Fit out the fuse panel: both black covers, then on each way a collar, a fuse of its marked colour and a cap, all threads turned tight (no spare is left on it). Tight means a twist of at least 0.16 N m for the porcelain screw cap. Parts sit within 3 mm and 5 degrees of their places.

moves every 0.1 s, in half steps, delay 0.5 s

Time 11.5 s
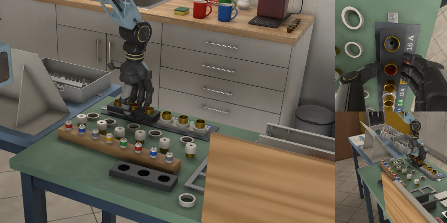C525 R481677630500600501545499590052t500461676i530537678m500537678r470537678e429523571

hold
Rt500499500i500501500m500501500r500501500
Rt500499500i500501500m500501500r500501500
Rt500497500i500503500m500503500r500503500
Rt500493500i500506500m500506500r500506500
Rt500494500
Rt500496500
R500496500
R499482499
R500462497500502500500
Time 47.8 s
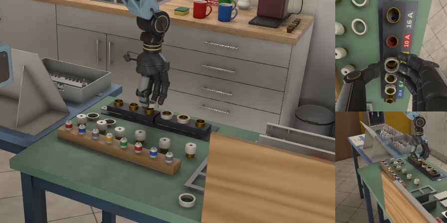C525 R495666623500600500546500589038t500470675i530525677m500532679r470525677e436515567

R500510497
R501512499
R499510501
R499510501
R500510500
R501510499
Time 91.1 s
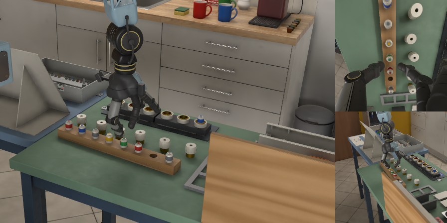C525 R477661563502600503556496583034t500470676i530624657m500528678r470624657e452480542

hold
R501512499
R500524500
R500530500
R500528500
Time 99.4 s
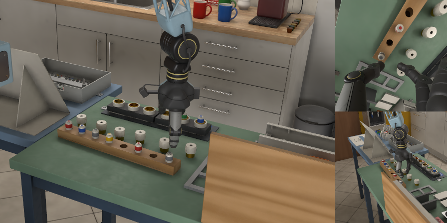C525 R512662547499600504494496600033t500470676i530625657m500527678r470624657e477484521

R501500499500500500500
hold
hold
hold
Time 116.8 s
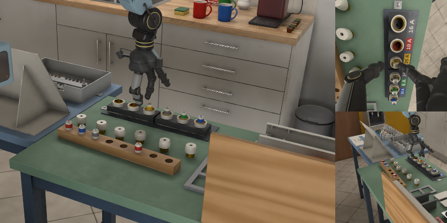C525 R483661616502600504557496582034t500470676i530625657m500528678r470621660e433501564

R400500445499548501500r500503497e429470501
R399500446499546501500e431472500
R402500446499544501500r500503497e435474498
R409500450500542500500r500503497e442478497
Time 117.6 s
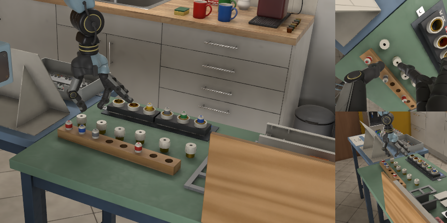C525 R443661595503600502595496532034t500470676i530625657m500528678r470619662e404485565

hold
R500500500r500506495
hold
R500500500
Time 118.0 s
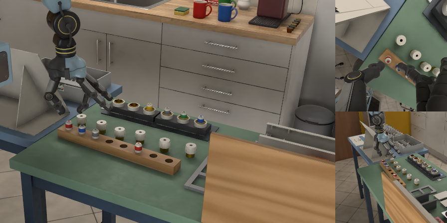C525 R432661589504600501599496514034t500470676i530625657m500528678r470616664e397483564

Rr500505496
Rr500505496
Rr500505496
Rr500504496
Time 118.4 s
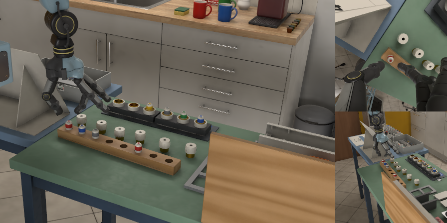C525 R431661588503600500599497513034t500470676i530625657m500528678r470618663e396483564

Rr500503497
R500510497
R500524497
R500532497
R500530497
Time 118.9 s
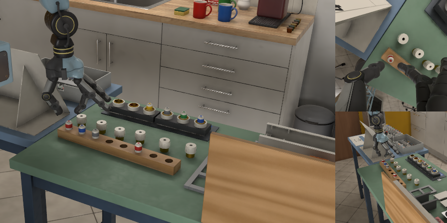C525 R431661588503600500599497513034t500470676i530625657m500528678r470622659e396483564

R500526497
R500524497
R500522500
R500520500t500502500m500498500
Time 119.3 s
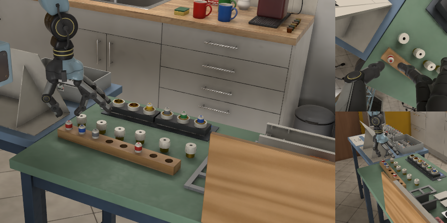C525 R431664588503600500599497513034t500470676i530625657m500528678r470624657e399486566

R500512500t500505500m500494500
Rt500509500m500491500
Rt500511500m500489500
R500500500500502500500t500505500m500494500
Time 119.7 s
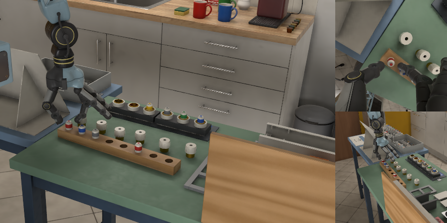C525 R431670587503600500599497513034t500470676i530625657m500528678r470624657e402490567

R500500500t500501499m500498499
Rt500503498i500498502m500493497r500498502
R501498499t500506497i500493506m500489495r500493506
R501482499t500507498i500493506m500489496
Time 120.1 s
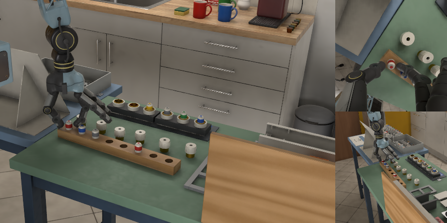C525 R431672588503600500599497513019t500477676i530625657m500520679r470624657e403491568

R501464501i500492506r500492506
R509440508500494500500i500492506r500492506
R521428518500490500500i500492506r500492506
R547446540500480500500i500492505r500492505
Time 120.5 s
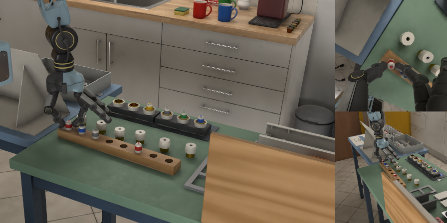C525 R431672588503600500599497512017t500478676i530623659m500519678r470622659e403491568

R572478561500468500500i500492505r500492505
R586500572500462500500i500492505r500492505e530534515
R589502572500462500500i500492505r500492505e537538514
R586498572500462500500i500492504r500492504e545538511
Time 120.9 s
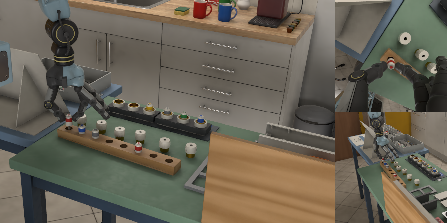C525 R433661589503600501599496516017t500478676i530613666m500519678r470613667e398483564

R586498572501462499500
R589500572501462499500
R586500572501462499500i500496502r500496501
R582498568501464499500
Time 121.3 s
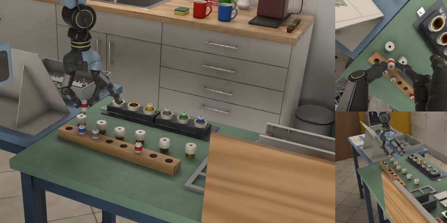C525 R447658601503600501593497537017t500478676i530604672m500519678r470604672e403488566

R575500564503466500500
R559502549503474500500
R541506532501482499500
R519506518501490499500
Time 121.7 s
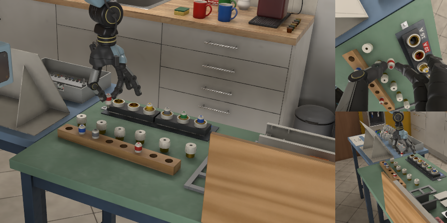C525 R468658618503600501577497564017t500478676i530597675m500519678r470597675e415497568

R506506508
R501504504
R500502500
hold
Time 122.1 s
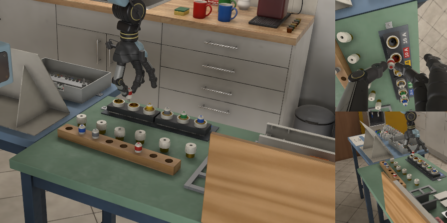C525 R480659628502600502564497577017t500479676i530594677m500519678r470594676e424506569

hold
hold
R501510499
R500520497
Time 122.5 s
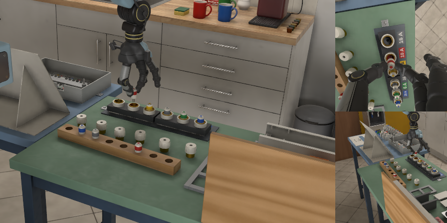C525 R482660630502600503561496579017t500479676i530594677m500519678r470594676e425507569

R500528497
R501528499
R501526499e504524507
R500522500e502522507
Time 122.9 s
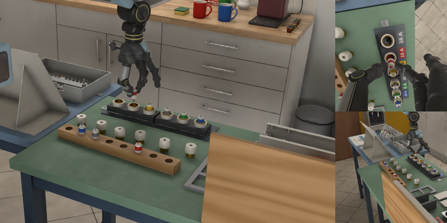C525 R482661630503600503561496579017t500479676i530594677m500519678r470594676e425507569

R500520500e500518506
R500516500e503514503
R500508500e501506501
Re501504501
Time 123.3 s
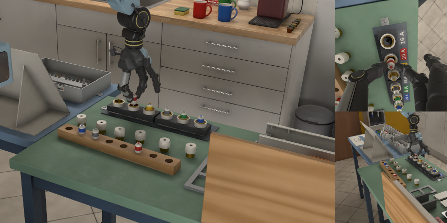C525 R482667630502600503561496579017t500479676i530594677m500519678r470594676e426512570

hold
hold
Rt500503499m500495499
Rt500501500m500499500
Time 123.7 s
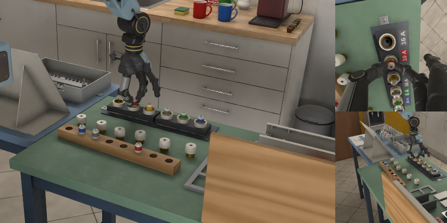C525 R482670630503600503561496579017t500478676i530594677m500519678r470594676e426515570

Rt500499500m500501500
Rt500499500
Rt500498500
Ri500502499m500501500r500502499
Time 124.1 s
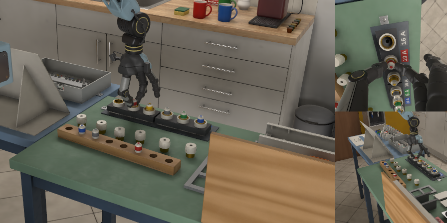C525 R482670630502600503561496579017t500478676i530594677m500519678r470594676e426515570

Rt500495499i500506497m500505499r500506498
Rt500494500i500517491m500507500r500517491
Ri500517490m500506500r500520489
Ri500516490r500519488
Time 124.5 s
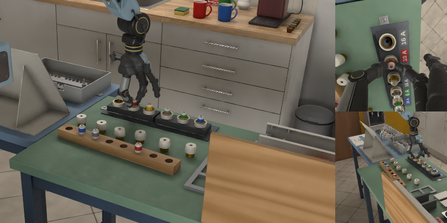C525 R482670630502600503561496579021t500477676i530594677m500521678r470594676e426515570

Ri500514490r500514490
Ri500511491r500509493
R500494500i500507494r500505495
R500476500i500504496
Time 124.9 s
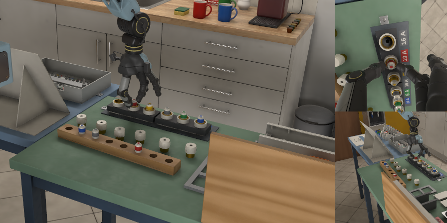C525 R482670630502600503561496579031t500472676i530608670m500526678r470609669e426515570

R494462489499496501500r500503497
R480458461499490501500
R468468430500482500500i500501499r500505496
R456482410500476500500r500505496
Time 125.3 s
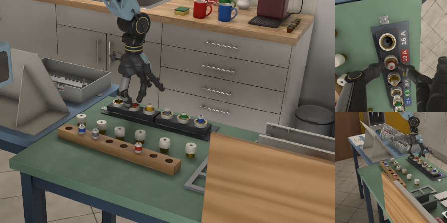C525 R482669630503600503561496579033t500471676i530622659m500527678r470622659e426514570

R452496400499474501500r500503497
R450502396499472501500
R449502398499472501500
R449500395499474501500r500503497
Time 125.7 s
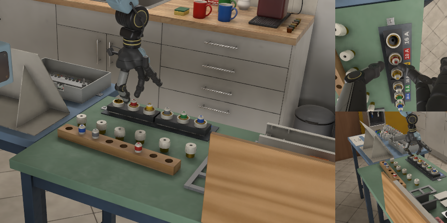C525 R478662622502600503556496583033t500471676i530624657m500528678r470622660e426503567

R449502398499474501500r500504496
R452502403499474501500
R458502414497476500500
R468500435497482500500
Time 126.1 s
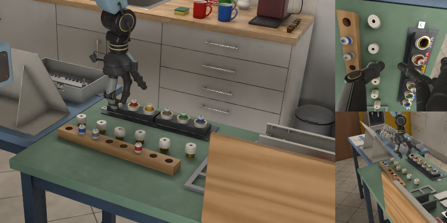C525 R467661601501600504538496593033t500471676i530624657m500528678r470622660e430489560

R478500459499490501500
R491500478499496501500
R497502489499498501500
R499500496
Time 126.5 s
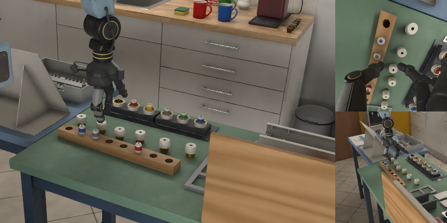C525 R457662581501600504520496598033t500471676i530624657m500528678r470622660e436481552

R499500499
hold
hold
hold
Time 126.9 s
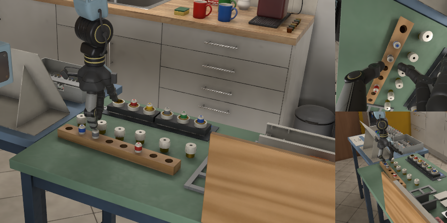C525 R454662575500600504514496599033t500471676i530624657m500528678r470622660e438480550

R500512500
R500524500
R500530500
R501526501
R500524500
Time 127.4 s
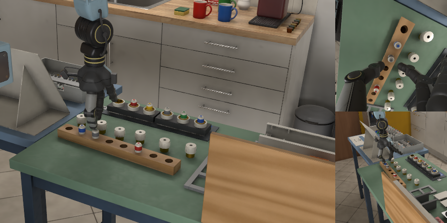C525 R454662575500600503514497599033t500471676i530624657m500528678r470622660e438480550

R500522500
R500522500
R501518499t500502500m500498500r500503497
R501510499t500506500m500494500
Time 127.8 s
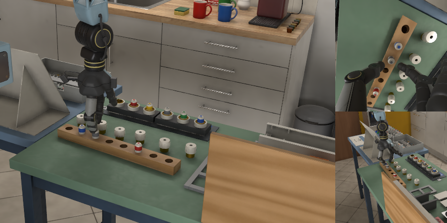C525 R454666575500600503514497599033t500471676i530624657m500528678r470622660e440484552

Rt500509500m500491500
R500500500t500511500m500489500
Rt500503499i500499501m500496499r500503497
Rt500505498i500496504m500492497r500500499
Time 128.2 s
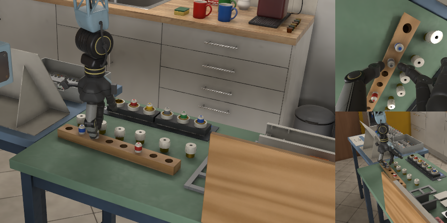C525 R454671575500600503514497599033t500471676i530624657m500527678r470622660e442489554

Rt500506497i500493506m500489495r500496503
R500498500i500492506m500490496r500493505
R500482500t500507498i500492506m500489497r500494504
R500462503i500492506r500497502
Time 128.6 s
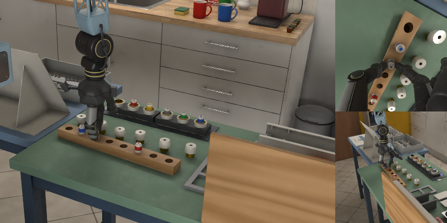C525 R454672575500600503514497599018t500479676i530624657m500520679r470621660e442489554

R503438511i500492505r500501500
R505428524500502500500i500492505r500502499
R512448559500506500500i500492505m500490496e448472508
R518480590500508500500i500492505
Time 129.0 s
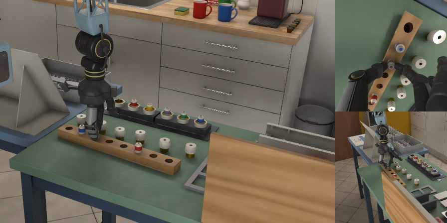C525 R454672575500600503514497599017t500479676i530617663m500519678r470611668e442488553

R521500610500508500500i500492505
R524502610500508500500i500492504
R524498607501510499500
R523498606501510499500
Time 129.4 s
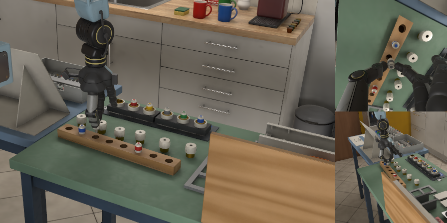C525 R456658581500600504516496599017t500479676i530606670m500519678r470608670e435478551

R521500607501508499500i500497501
R523500606500508500500
R524500599501508499500
R518500590501506499500
